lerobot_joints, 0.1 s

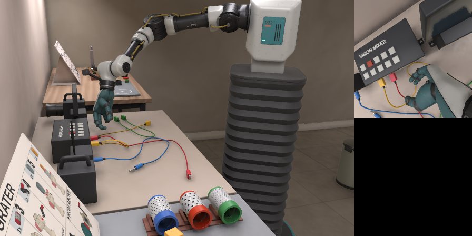R joints -29 82 81 102 -36 103, 375 -610 87, 64 56 -52, -12 -60 -79, 36, tips 15 21 125, 24 72 126, 6 73 125, -10 40 66, -22 39 59. Torso joints 417. Base. Camera 1465 -107 503, -93 -19 -32, -21 98 4
{"j1.pos": -28.6, "j2.pos": 82.3, "j3.pos": 81.3, "j4.pos": 102.4, "j5.pos": -36.0, "j6.pos": 103.5, "grip.pos": 38, "thumb_x.pos": 14.7, "thumb_y.pos": 21.4, "thumb_z.pos": 124.6, "index_x.pos": 24.0, "index_y.pos": 72.5, "index_z.pos": 125.7, "middle_x.pos": 6.5, "middle_y.pos": 73.1, "middle_z.pos": 125.4, "ring_x.pos": -9.8, "ring_y.pos": 40.2, "ring_z.pos": 65.8, "little_x.pos": -21.6, "little_y.pos": 39.2, "little_z.pos": 59.5, "t1.pos": 416.7, "forward.pos": 0.0, "left.pos": 0.0, "turn_left.pos": 0.0}

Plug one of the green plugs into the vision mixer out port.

{"j1.pos": -26.5, "j2.pos": 82.5, "j3.pos": 79.6, "j4.pos": 101.2, "j5.pos": -42.0, "j6.pos": 88.6, "grip.pos": 38, "thumb_x.pos": 14.8, "thumb_y.pos": 21.3, "thumb_z.pos": 124.6, "index_x.pos": 24.0, "index_y.pos": 72.5, "index_z.pos": 125.7, "middle_x.pos": 6.4, "middle_y.pos": 72.6, "middle_z.pos": 125.3, "ring_x.pos": -9.9, "ring_y.pos": 40.2, "ring_z.pos": 65.7, "little_x.pos": -21.7, "little_y.pos": 39.2, "little_z.pos": 59.5, "t1.pos": 416.8, "forward.pos": 0.0, "left.pos": 0.1, "turn_left.pos": 0.0}
